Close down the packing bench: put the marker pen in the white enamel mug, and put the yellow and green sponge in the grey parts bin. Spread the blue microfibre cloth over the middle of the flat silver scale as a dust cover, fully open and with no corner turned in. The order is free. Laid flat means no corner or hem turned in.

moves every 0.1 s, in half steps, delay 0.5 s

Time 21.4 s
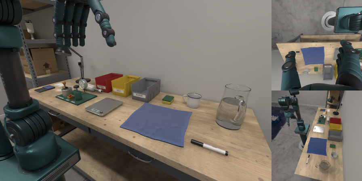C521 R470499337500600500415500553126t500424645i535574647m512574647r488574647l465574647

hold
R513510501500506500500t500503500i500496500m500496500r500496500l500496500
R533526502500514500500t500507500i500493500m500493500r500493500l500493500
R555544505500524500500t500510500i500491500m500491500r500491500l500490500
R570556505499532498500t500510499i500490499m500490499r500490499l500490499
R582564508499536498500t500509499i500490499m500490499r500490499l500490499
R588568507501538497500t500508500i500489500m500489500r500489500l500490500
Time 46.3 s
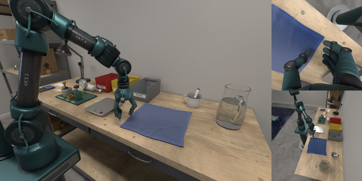C521 R484589401500600500400500495037t500471644i535526646m512526647r488526646l465526646

R515530477
R519544471
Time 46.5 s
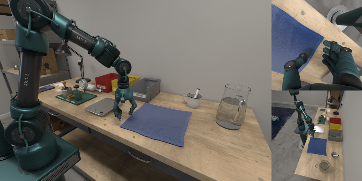C521 R484589401500600500400500495037t500471644i535526646m512526647r488526646l465526646

R516546475502498499500
R511544483
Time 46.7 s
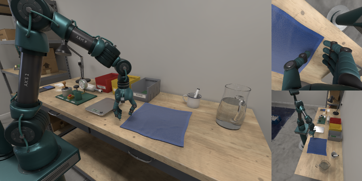C521 R484589401500600500400500495037t500471644i535526646m512526647r488526646l465526646

R505536492
R501520497
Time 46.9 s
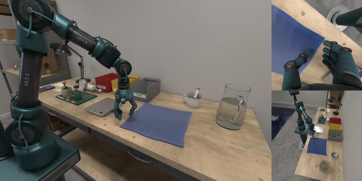C521 R485591399500600500400500495037t500471644i535526646m512526647r488526646l465526646

hold
hold
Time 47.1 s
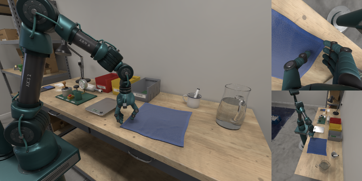C521 R487596397500600500400500495037t500471644i535526646m512526647r488526646l465526646

R500504500
Rt500501500i500499500m500499500r500499500l500499500
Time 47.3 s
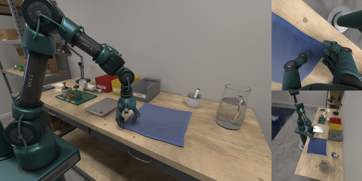C521 R488600395500600500400500494037t500471644i535526646m512526647r488526646l465526646

Rt500504500i500496500m500495500r500496500l500496500
R500502500
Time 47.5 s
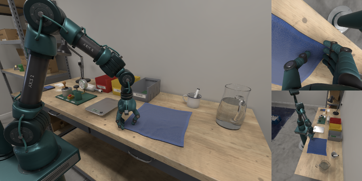C521 R488601395500600500400500494036t500472644i535526646m512526646r488526646l465526646

Ri500496500r500496500l500496500
Rt500504500i500496500m500496500r500496500l500496500
Rt500504500i500496500m500496500r500496500l500496500
R500504500t500504500i500496500m500496500r500496500l500496500
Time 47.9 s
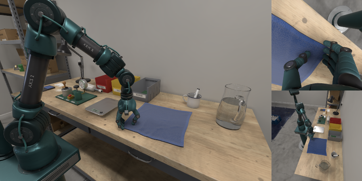C521 R488601395500600500400500494036t500472644i535526646m512526646r488526646l465525646

Rt500504500i500496500m500496500r500496500l500496500
Rt500504500i500496500m500496500r500496500l500496500
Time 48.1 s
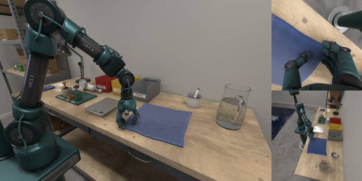C521 R488601395500600500400500494031t500474644i535523646m512523646r488523646l465522646

R498502501t500504500i500496500l500496500
Rt500504500i500496500m500496500r500496500l500496500
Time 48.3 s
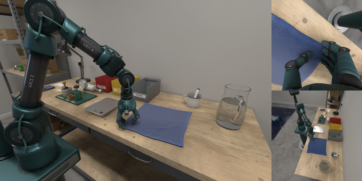C521 R488601395500600500400500494029t500474644i535522646m512522646r488522646l465521646

Rt500504500i500496500l500496500
Rt500504500i500496500m500496500r500496500l500496500
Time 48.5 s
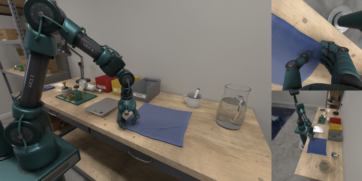C521 R488601395500600500400500494025t500476644i535519646m512519646r488519646l465518646

R500504500t500504500i500496500l500496500
Rt500504500i500496500m500497500r500497500l500496500
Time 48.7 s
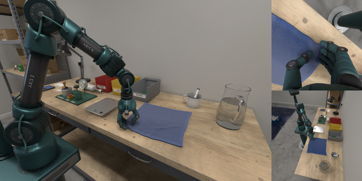C521 R488601395500600500400500494021t500478644i535516646m512517646r488517646l465516646

Rt500504500i500496500m500497500r500497500l500496500
R497502499t500505500i500496500m500497501r500497501l500496500
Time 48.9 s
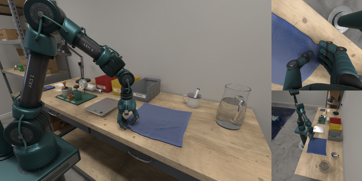C521 R488601395500600500400500494018t500479644i535514646m512515646r488515646l465514646

Ri500495500m500497501r500497501l500496500
Rt500505500i500495500m500496500r500496500l500495500
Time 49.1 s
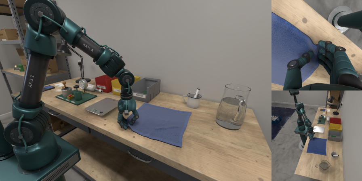C521 R488601395500600500400500494015t500480644i535512646m512514646r488513646l465512646

R500504500t500505500i500495500m500495500r500495500l500495500
Rt500505500i500495500m500495500r500495500l500495500
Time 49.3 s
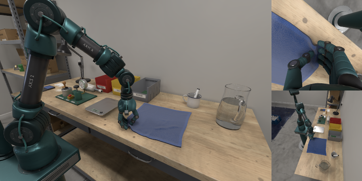C521 R488601395500600500400500494011t500482644i535510646m512512646r488511646l465509646

R500502500t500505500m500495500r500495500
Rt500501500m500495500r500495500
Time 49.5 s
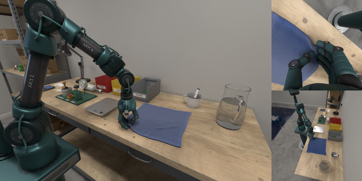C521 R488601395500600500400500494008t500484644i535507646m512510646r488510646l465507646

Rt500502499m500496499r500497499
Rt500508497i500498499r500496498l500497499
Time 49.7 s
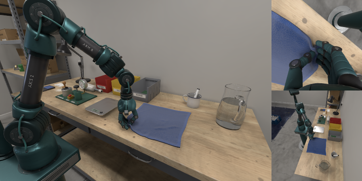C521 R488601395500600500400500494004t500486644i535504647m512508646r488508646l465504647

Rt500514494i500496498m500495497r500495497l500495498
Rt500518492i500494497m500493497r500493497l500494497
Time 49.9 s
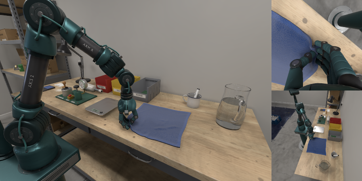C521 R488601395500600500400500494001t500487645i535502647m512506647r488506647l465502647

Rl500496498
hold
Rt500515493
hold
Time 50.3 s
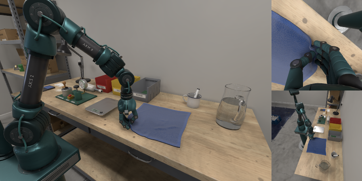C521 R488601395500600500400500494000t500487645i535500646m512505647r488504647l465499646

R496500501
R483486511
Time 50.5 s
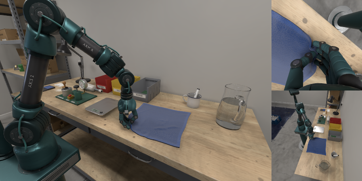C521 R488601395500600500400500494000t500488645i535496644m512506647r488505647l465496645

R464470522500502500500
R446458531500508500500
R433460538500514500500
R426472543501524502500
